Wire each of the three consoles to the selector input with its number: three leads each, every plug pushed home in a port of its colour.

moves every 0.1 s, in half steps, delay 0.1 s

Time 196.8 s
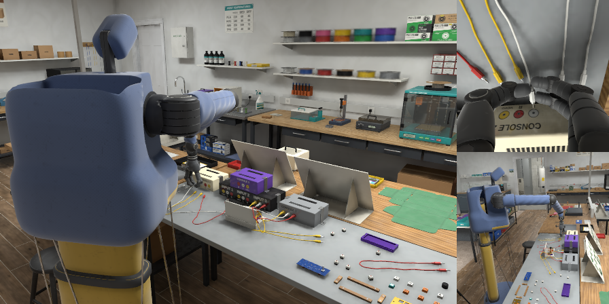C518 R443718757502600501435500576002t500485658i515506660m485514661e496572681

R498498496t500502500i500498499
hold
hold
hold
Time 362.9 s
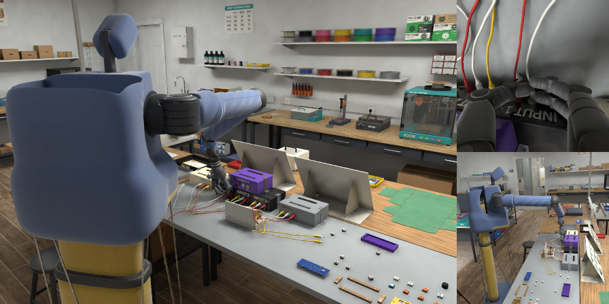C518 R489717727523597494433520572000t500487659i515504660m485514661e528569667

Rt500494500i500514501m500504499
Rt500493501i500513501m500505499
Rt500495501i500508501
Rt500498500i500502500m500502500
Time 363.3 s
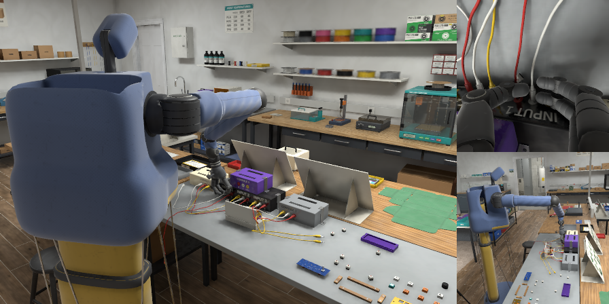C518 R489717727523597494433520572015t500481659i515518660m485518660e528569667

hold
R494490497m500499500
R487474491500500502500t500501500
R478462480503500510500
R468456463506502521500e566478457
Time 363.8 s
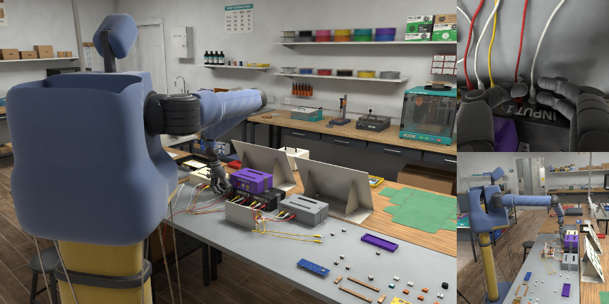C518 R487714726521598494433519572015t500481659i515518660m485518660e531567665

R467460453507502529500e583486443
R472466457507502529500
R479476472506502521500
R487490487
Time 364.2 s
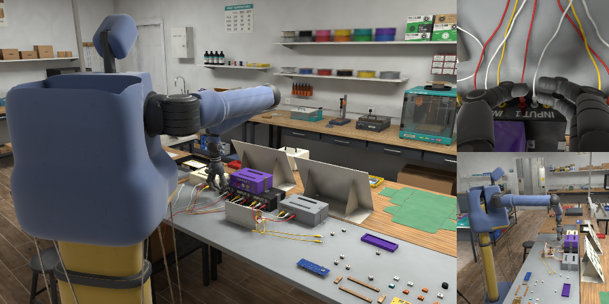C518 R481707717503600500432502573014t500481659i515518660m485518660e547564653

hold
hold
hold
R486488481500498500500t500494500i500506500m500506500
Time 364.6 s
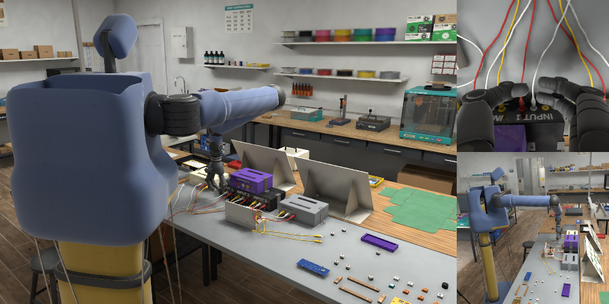C518 R480706717500600500432500574014t500481659i515518660m485518660e548564653

R472482465
R452484445500496500500i500505500e500496500
R436492428498492500500e494500505
R427496419498490500500
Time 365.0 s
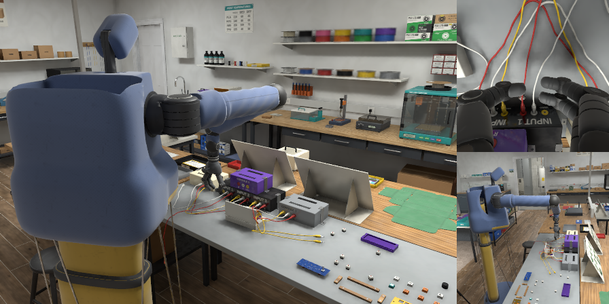C518 R473704708500600500430500572025t500475659i515523660m485523660e548563653

R425500417500492500500e487508511
R427502417500492500500e480508516
R427504417498490500500
R427506419498492500500
